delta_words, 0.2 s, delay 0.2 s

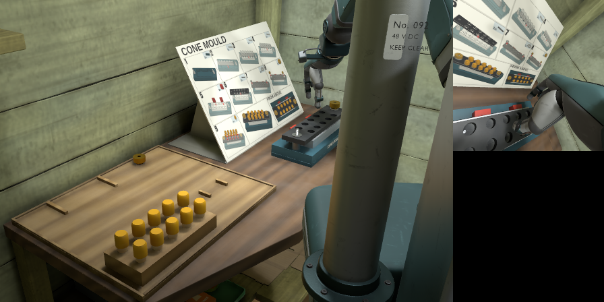R 230 396 1122, 5 100 2, -16 -1 99, 36, tips 15 13 125, 15 84 126, 6 44 74. Base. Camera 515, 0 44 90, 100 -1 0

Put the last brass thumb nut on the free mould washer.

R left 81 down 10 near 67 ccw 7 tipleft 1 close 11t500506500i500489499m500500500 B500500500
